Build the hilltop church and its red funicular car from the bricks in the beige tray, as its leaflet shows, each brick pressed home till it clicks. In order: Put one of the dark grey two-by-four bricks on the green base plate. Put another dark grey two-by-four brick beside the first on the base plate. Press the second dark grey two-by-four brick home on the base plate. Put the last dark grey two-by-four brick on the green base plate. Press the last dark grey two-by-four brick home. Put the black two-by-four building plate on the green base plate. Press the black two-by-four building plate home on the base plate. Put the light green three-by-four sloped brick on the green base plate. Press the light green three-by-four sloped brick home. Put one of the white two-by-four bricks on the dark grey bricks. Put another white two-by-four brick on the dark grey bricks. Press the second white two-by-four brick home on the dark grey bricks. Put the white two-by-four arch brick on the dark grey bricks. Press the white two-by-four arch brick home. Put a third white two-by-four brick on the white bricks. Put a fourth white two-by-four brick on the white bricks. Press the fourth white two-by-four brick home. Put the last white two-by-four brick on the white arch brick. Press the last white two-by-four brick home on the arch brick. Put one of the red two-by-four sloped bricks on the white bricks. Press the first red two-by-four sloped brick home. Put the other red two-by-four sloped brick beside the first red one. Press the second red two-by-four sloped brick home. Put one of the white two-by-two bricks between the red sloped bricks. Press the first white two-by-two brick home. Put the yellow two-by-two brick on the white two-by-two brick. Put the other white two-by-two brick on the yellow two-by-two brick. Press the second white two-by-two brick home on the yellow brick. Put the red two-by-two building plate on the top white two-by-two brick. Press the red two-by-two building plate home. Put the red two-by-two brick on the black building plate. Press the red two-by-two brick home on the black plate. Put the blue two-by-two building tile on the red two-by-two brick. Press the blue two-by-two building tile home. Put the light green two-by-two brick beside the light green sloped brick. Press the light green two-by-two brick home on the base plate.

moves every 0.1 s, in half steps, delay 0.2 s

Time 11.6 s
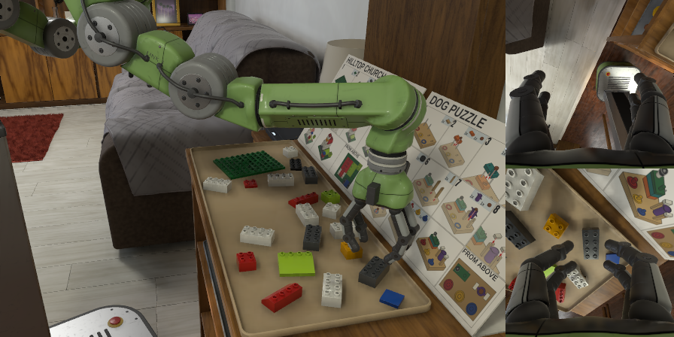C524 R552615422500600500579500439045t518469647i518530647m482530647r482470647e478549444 L416584610500600500556500417126t518574647i518426647m482426647r482574647e374545550

R500534500
R498522500
R496510500
R498502500
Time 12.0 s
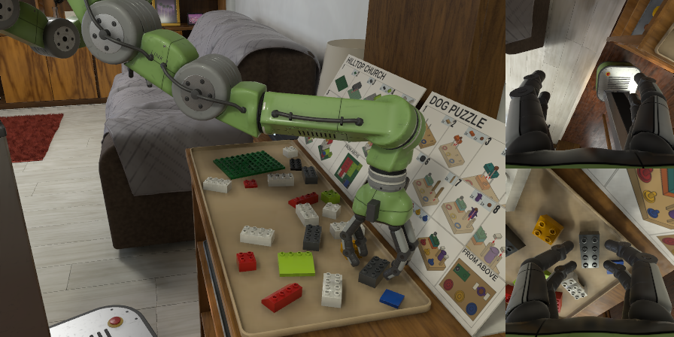C524 R552624421500600500579500439045t518469647i518530647m482530647r482470647e479549443 L416584610500600500556500417126t518574647i518426647m482426647r482574647e374545550

hold
hold
hold
Rt500505500i500494500m500494500r500506500
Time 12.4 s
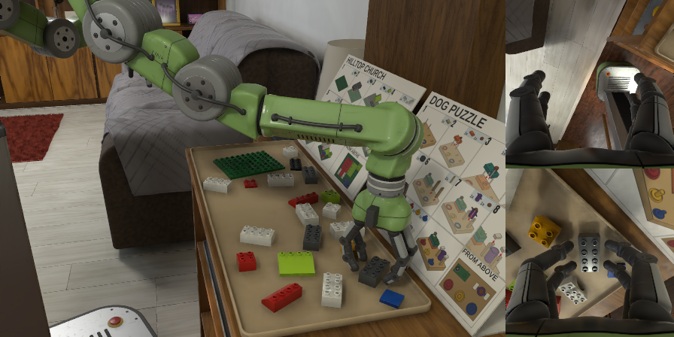C524 R552625421500600500579500439045t518469647i518530647m482530647r482470647e479549443 L416584610500600500556500417126t518574647i518426647m482426647r482574647e374545550

Rt500511500i500489500m500489500r500511500
Rt500504499i500495499m500495499r500505499
Rt500512497i500483495m500483495r500517495
Rt500505499i500493498m500493498r500507498
Rt500514496i500481494m500481494r500520494
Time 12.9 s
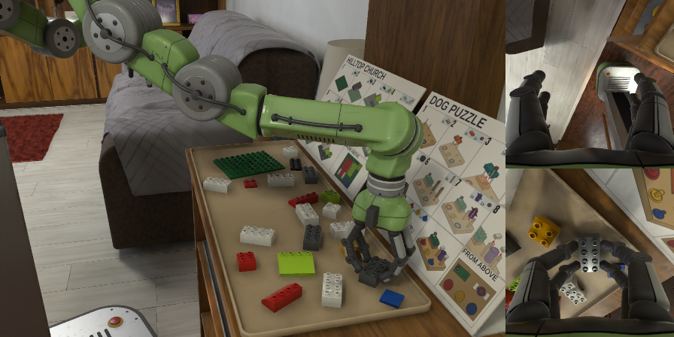C524 R552624421500600500579500439028t518477646i518521646m482522646r482478646e479549443 L416584610500600500556500417126t518574647i518426647m482426647r482574647e374545550

Rt500523491i500469486m500468486r500532486
Rt500525488i500465482m500465482r500536482
Rt500523490i500467484m500467484r500533484
Rt500521491i500469486m500469486r500531486
Ri500470486m500470486r500530486
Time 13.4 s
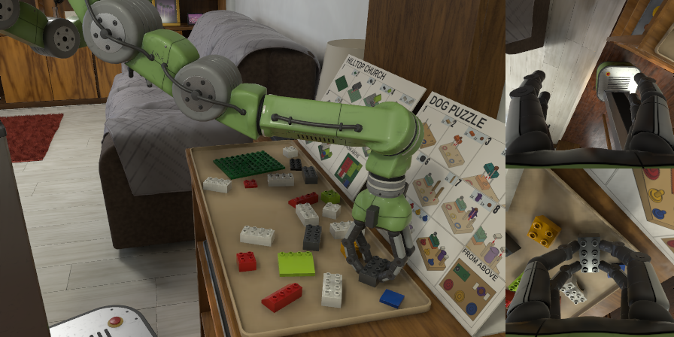C524 R552624421500600500579500439025t518479646i518521646m482521646r482479646e479549443 L416584610500600500556500417126t518574647i518426647m482426647r482574647e374545550

Rt500520492i500471487m500471487r500529487
hold
R496492502t500519492i500472488m500472488r500528487
R496480502
R496466504500498500500
R494458508500494500500
R484462524500484500500
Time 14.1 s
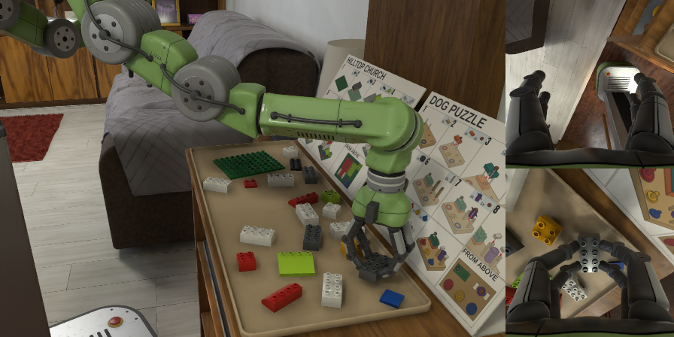C524 R552619422500600500580500440025t518479646i518521646m482521646r482479646e478550443 L416584610500600500556500417126t518574647i518426647m482426647r482574647e374545550

R469480552500468500500
R455494580500454502500
R445498603500440502500
R439498615500432500500 L498500502
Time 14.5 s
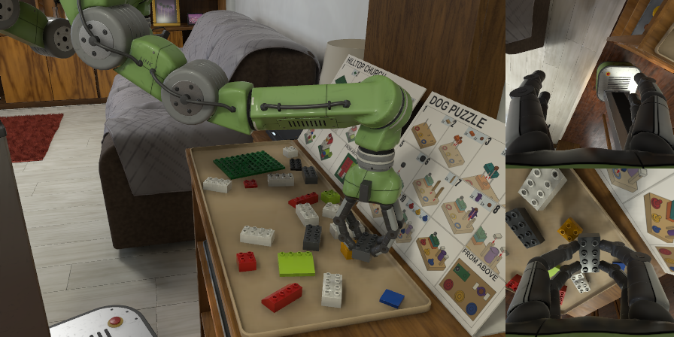C524 R546616433501600500591499459025t518479646i518521646m482521646r482479646e470554449 L416584610500600500556500417126t518574647i518426647m482426647r482574647e374545550

R435500617500430502500
R435500617500430502500
R435500617502430502500
R435502617502430502500
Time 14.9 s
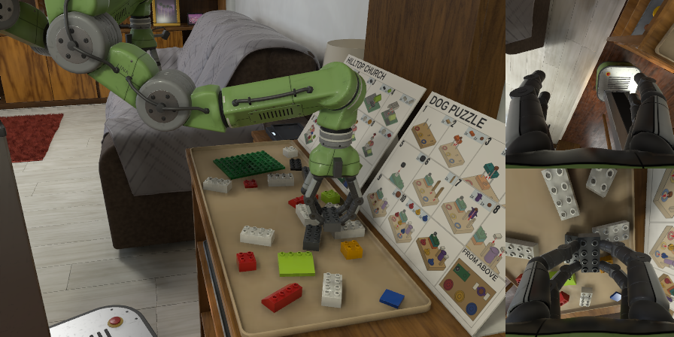C524 R533615458501600499600499510025t518479646i518521646m482521646r482479646e456560459 L416584610500600500556500417126t518574647i518426647m482426647r482574647e374545550

R437502617500430502500
R437500617500430502500
R435500617502428502500
R437500617502428502500
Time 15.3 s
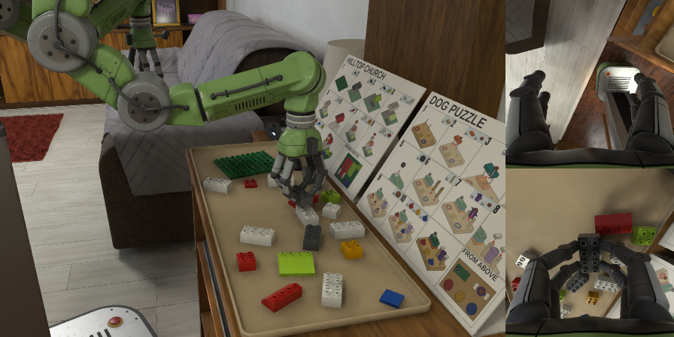C524 R520615484501600499581500559025t518479646i518521646m482521646r482479646e445562465 L416584610500600500556500417126t518574647i518426647m482426647r482574647e374545550

R437500617502430502500
R437500617502430500500
R435500617502430500500
R435500617502430502500
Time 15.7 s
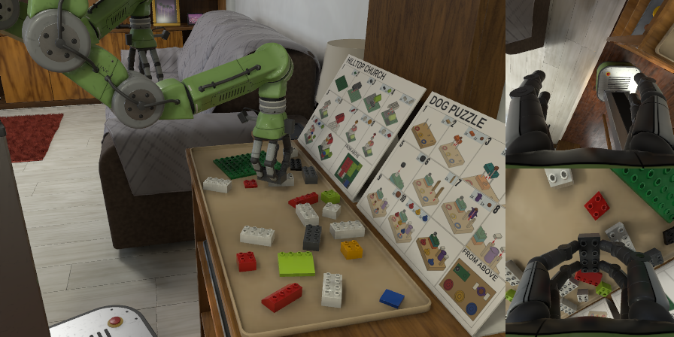C524 R506615509501600499539500592025t518479646i518521646m482521646r482479646e440562470 L416584610500600500556500417126t518574647i518426647m482426647r482574647e374545550

R435500617502430502500
R439502613502432502500
R443508607502434500500
R451514589502446500500
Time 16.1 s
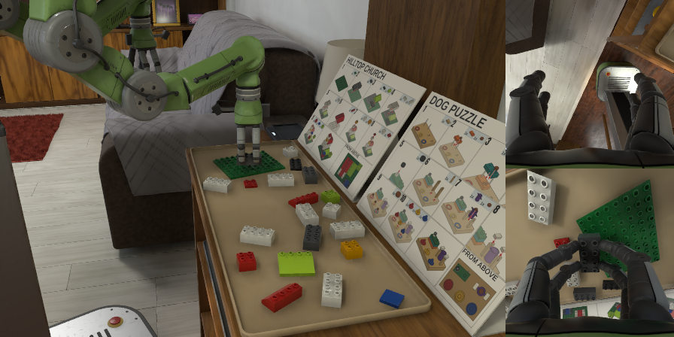C524 R492616538501600499482501598025t518479646i518521646m482521646r482479646e441560478 L416584611500600500556500417126t518574647i518426647m482426647r482574647e374545550

R465520560502462500500
R480520534502478502500
R492512514
R498502502
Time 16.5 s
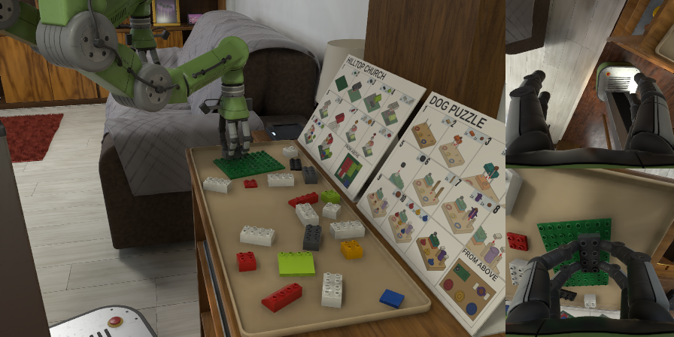C524 R485620550500600499458501591025t518479646i518521646m482521646r482479646e442559486 L416584611500600500556500417126t518574647i518426647m482426647r482574647e374545550

hold
Re498476496
hold
Re498482498
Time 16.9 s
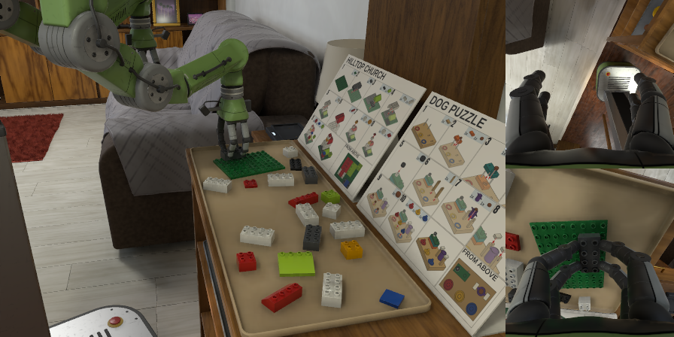C524 R485620550500600500458500591025t518479646i518521646m482521646r482479646e442558486 L416584611500600500556500417126t518574647i518426647m482426647r482574647e374545550

hold
hold
hold
hold
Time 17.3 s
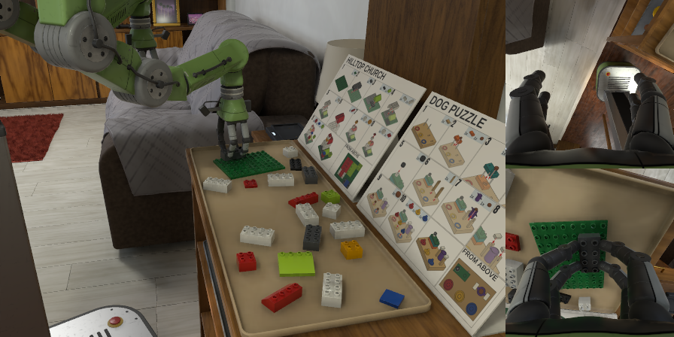C524 R485620550500600500458500591025t518479646i518521646m482521646r482479646e442557486 L416584611500600500556500417126t518574647i518426647m482426647r482574647e374545550

hold
R500498496
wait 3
R500506498
R498510498498500500500
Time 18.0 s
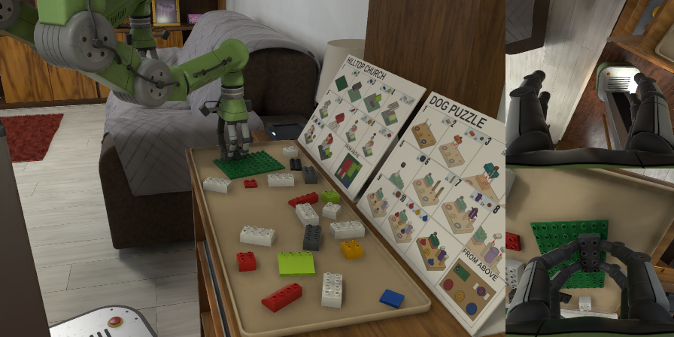C524 R485620549500600500458500591025t518479646i518521646m482521646r482479646e442557486 L416584611500600500556500417126t518574647i518426647m482426647r482574647e374545550

R498508498
R498506498
hold
R500502498
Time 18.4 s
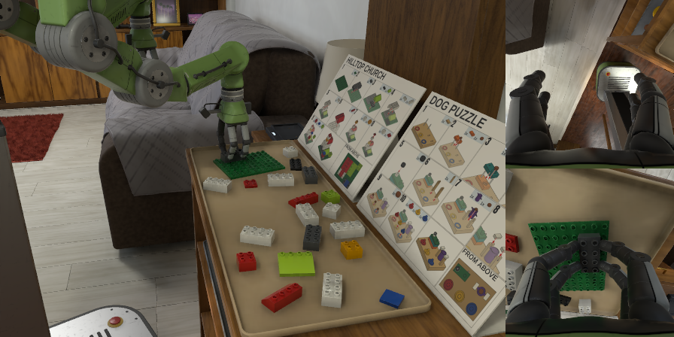C524 R485622549500600499458501591025t518479646i518521646m482521646r482479646e442557486 L416584611500600500556500417126t518574647i518426647m482426647r482574647e374545550

R500502498
hold
hold
R500508498
R498514498
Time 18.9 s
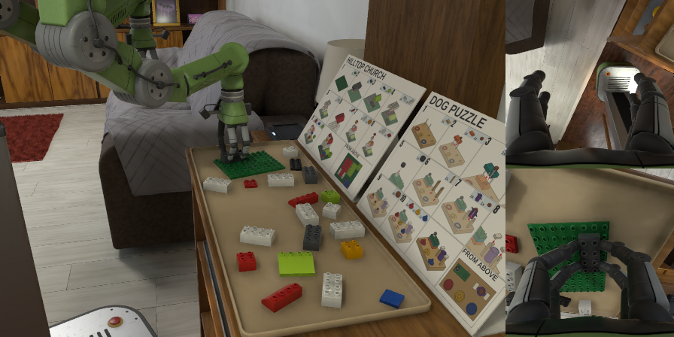C524 R485622549500600499458501591025t518479646i518521646m482521646r482479646e442558486 L416584611500600500556500417126t518574647i518426647m482426647r482574647e374545550

R498520496
R500524496
R500526498t500520492i500470487m500470487r500529487
R500524498
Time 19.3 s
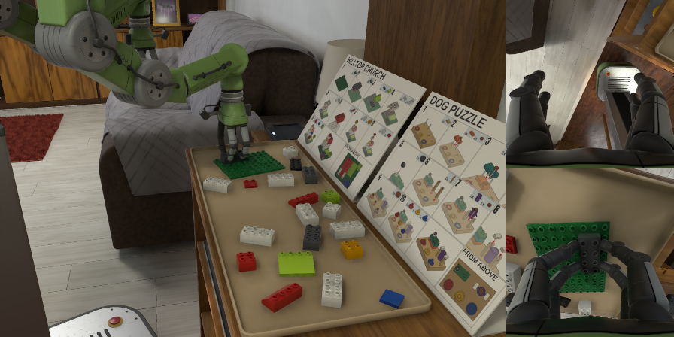C524 R485624549500600500458500591025t519479646i518520646m482521646r482479646e442558486 L416584610500600500556500417126t518574647i518426647m482426647r482574647e374545550

R500524496t500522491i500469486m500469486r500531486
R500522496i500469485m500468485r500532485
R500512496
R500500496
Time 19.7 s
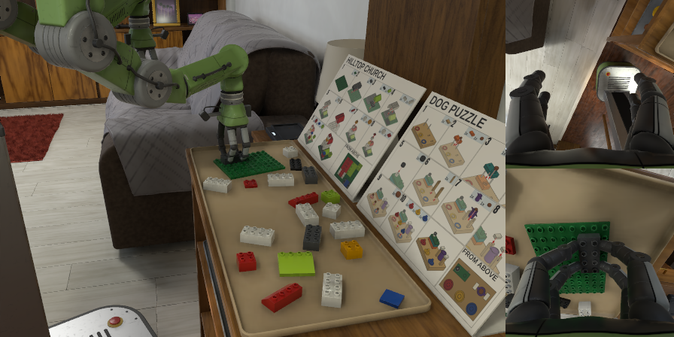C524 R485624549500600500458500591025t519479646i518520645m482520645r482479646e442558486 L415584610500600500556500417126t518574647i518426647m482426647r482574647e374545550

R500498496
hold
hold
R498500498
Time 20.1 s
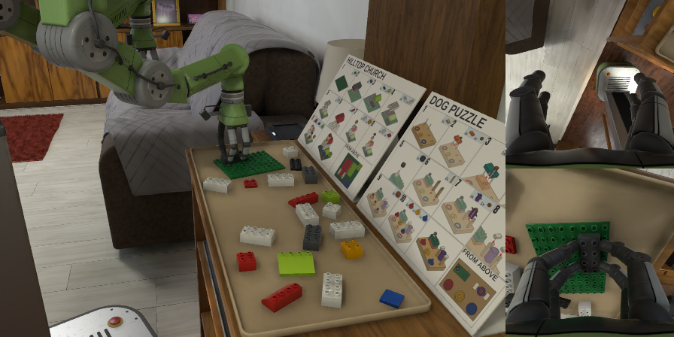C524 R485623549500600499458501591025t519479646i518520645m482520646r482479646e442558486 L416584611500600500556500417126t518574647i518426647m482426647r482574647e374545550

Rt500517493i500476490m500476490r500525490
Rt500506499i500491498m500491498r500509498
R498500498t500499500i500501500m500501500r500499500
Rt500499500i500501500m500501500
Rt500499500i500501500m500501500r500499500
Rt500498500i500502500m500502500r500499500
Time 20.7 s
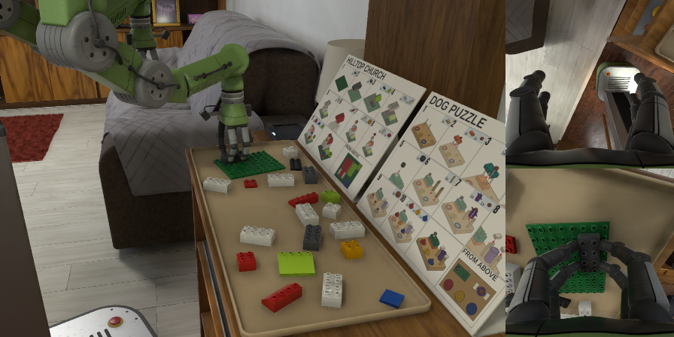C524 R485623549500600499458501591030t519477646i518522646m482523646r482477646e442558486 L416584611500600500556500417126t518574647i518426647m482426647r482574647e374545550

Rt500496500i500504500m500504500r500497500
Rr500496500
Ri500503500m500503500
Ri500502500m500502500
Ri500502500r500499500
